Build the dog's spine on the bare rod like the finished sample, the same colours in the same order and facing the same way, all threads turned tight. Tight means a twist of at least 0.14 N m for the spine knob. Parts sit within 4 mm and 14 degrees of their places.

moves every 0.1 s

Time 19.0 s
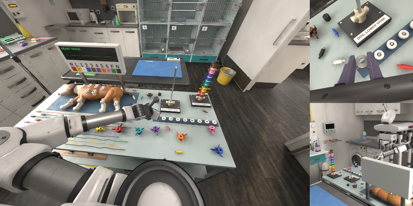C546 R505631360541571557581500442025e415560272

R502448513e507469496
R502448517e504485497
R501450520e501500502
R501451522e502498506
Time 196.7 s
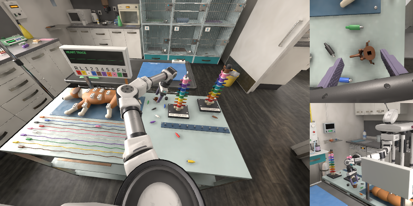C546 R505644403463593497491500600079e470578335

R494515500
R494517500
R496513500500500500460
R498508500500500500460
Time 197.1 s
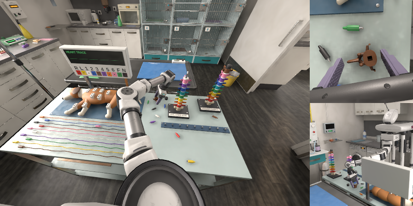C546 R503650403463593496490500600079e469581335

R499504500500500500460
hold
R500500500500500500460
R500500500500500500460
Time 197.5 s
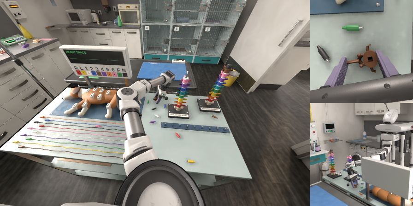C546 R503651403463593496490500600060e469581335

R500500500500500500490
R500500500500500500490
R500500500500500500490
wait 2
R500490500
R500479500500501500500
R500469501500507500500
